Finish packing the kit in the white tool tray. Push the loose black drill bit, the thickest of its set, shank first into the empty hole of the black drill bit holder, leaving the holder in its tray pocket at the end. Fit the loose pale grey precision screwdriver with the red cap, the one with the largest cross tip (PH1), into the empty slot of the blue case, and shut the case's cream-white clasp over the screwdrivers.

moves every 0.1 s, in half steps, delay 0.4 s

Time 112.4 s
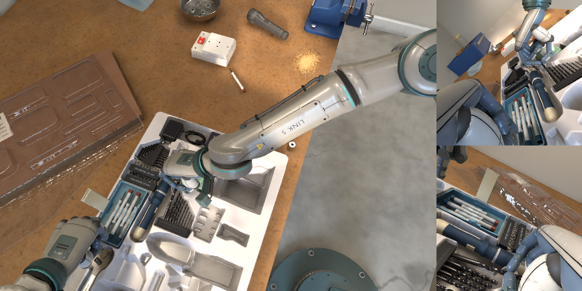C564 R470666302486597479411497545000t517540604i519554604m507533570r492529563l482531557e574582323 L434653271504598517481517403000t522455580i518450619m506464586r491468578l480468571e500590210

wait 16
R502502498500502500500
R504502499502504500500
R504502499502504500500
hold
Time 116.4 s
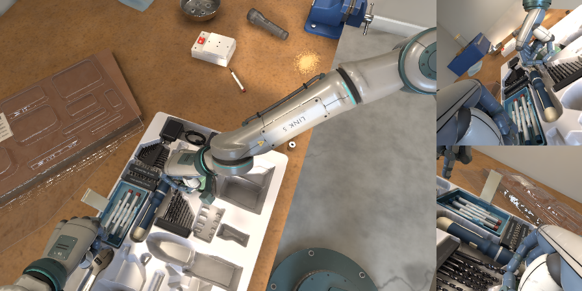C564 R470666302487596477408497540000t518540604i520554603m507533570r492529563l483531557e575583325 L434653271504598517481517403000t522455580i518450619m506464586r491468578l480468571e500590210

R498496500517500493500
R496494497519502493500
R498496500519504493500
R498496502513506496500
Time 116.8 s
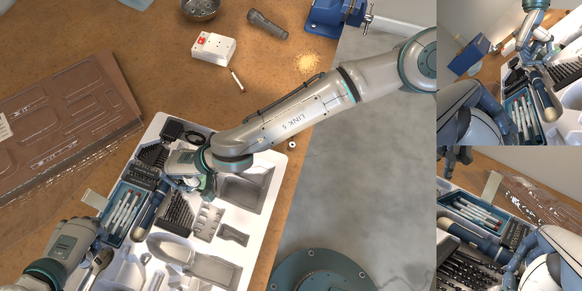C564 R470666302486596476408497539000t518540604i520554603m507533570r492529563l482531557e575583326 L434653271504598517481517403000t522455580i518450619m506464586r491468578l480468571e500590210

R498498502502508498500
R498500502496508501500
R500502502491504505500
R500504502487500506500
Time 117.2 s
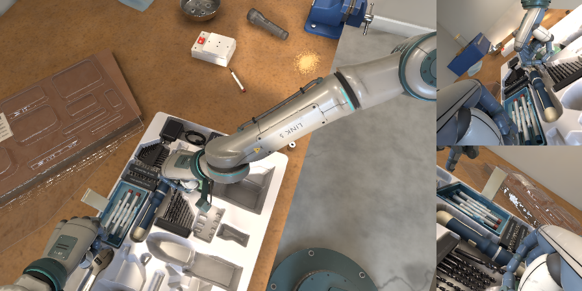C564 R470666302491599489408496540000t518539604i520554603m507533570r492529563l482531557e572579320 L434653271504598517481517403000t522455580i518450619m506464586r491468578l480468571e500590210

R500504502487500506500
hold
hold
Rt500508494
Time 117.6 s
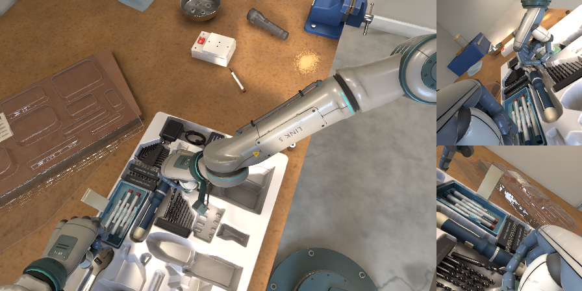C564 R470666303490599488410496544000t518539604i520554603m507533570r492529563l483531557e572579320 L434653271503598517481517403000t522455580i518450619m506464586r491468578l480468571e500590210

hold
hold
R498502498
R497500493
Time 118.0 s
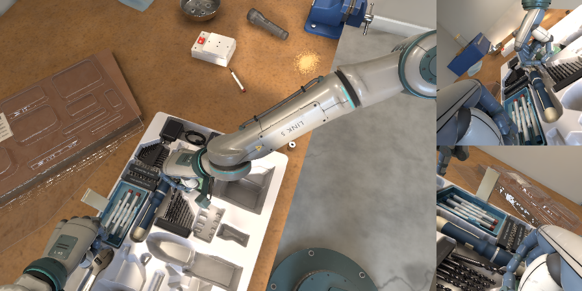C564 R470666303487598482410497544000t518539604i520554603m507533570r492529563l483531557e573581322 L434653272503598517481517403000t522455580i518450619m506464586r491468578l480468571e500590210

R497500493
R497500495
hold
hold
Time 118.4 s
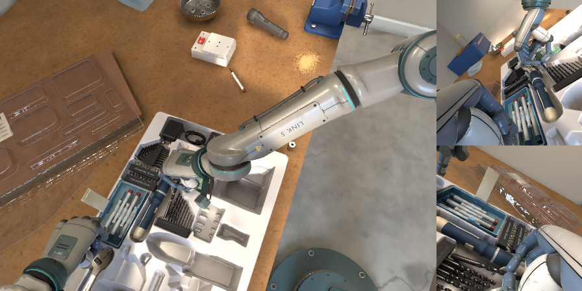C564 R469666303487598482410497544000t517539604i520554603m507533570r492529563l483531557e573581322 L434653272503598517481517403000t522455580i518450619m506464586r491468578l480468571e500590210

hold
R500502500496500501500
R502502502493500503500
R502502502493500503500
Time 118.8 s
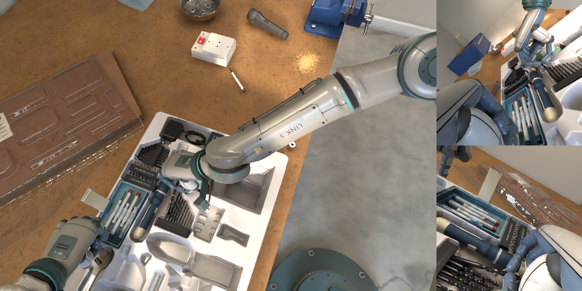C564 R469666302487598482410497544000t517539604i520554603m507533570r492529563l483531557e572581321 L434653272503598517481517403000t522455580i518450619m506464586r491468578l480468571e500590210

R500502502493502503500
hold
hold
hold
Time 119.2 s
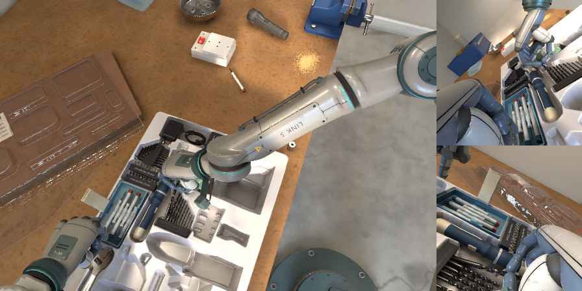C564 R469666302486597480410497544000t517539604i520554603m507533570r492529563l482531557e573581323 L434653271504598517481517403000t522455580i518450619m506464586r491468578l480468571e500590210

hold
R502500500
hold
hold
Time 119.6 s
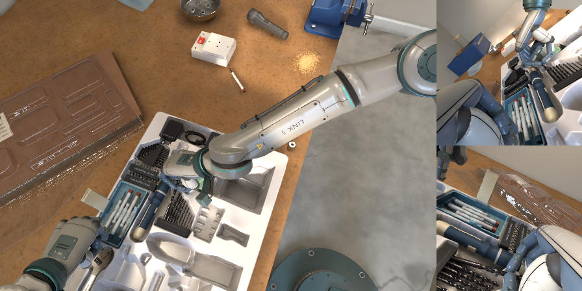C564 R469666302485596477411497545000t517539604i520554603m507533570r492529563l482531557e574582324 L434653272503598517481517403000t522455580i518450619m506464586r491468578l480468571e500590210

Rt502509494i501494496
hold
hold
R498500500498502500500
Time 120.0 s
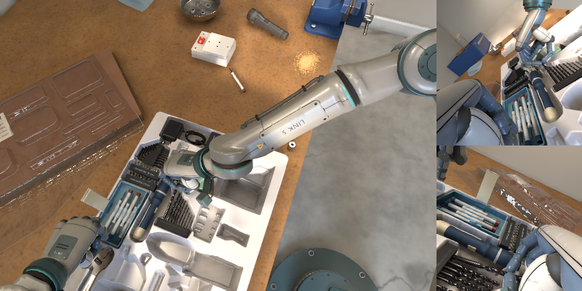C564 R469666302485596477411497545000t517539604i520554603m507533570r492529563l483531557e574582324 L434653272504598517481517403000t522455580i518450619m506464586r491468578l480468571e500590210

R498500502496502501500
R498502502493502503500
R500502502493502503500
hold
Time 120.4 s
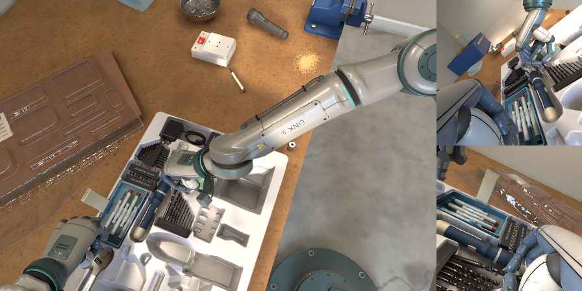C564 R469666302485596477411497545000t517539603i519554603m507533570r492529563l483531557e574582324 L434653271504598517481517403000t522455580i518450619m506464586r491468578l480468571e500590210

hold
hold
R498502498
hold
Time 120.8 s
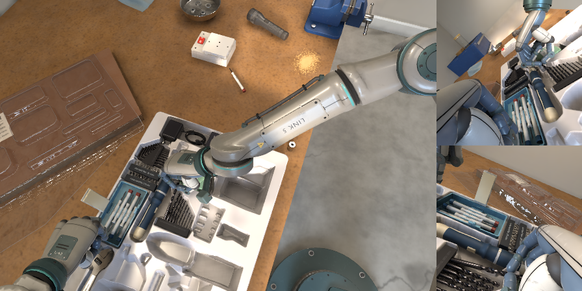C564 R469666302483595473412497547000t516539603i519554603m507533570r492529563l483531557e575583325 L434653271503598517481517403000t522455580i518450619m506464586r491468578l480468571e500590210

R498500498
R498500498
hold
R498500498
hold
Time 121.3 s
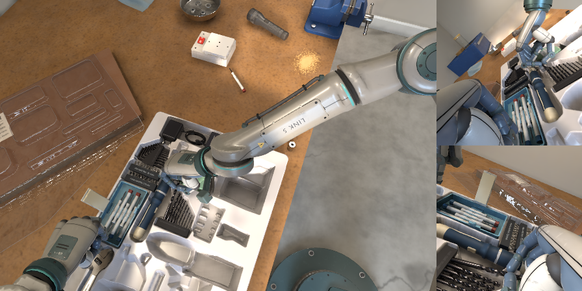C564 R469667301483595473412497547000t516539603i519554603m507533570r492529563l483531557e575583325 L434653272503598517481517403000t522455580i518450619m506464586r491468578l480468571e500590210

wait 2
R498500500498500502500
R500500500496500501500
R500502500494500501500
R500502500493500503500
R498502500
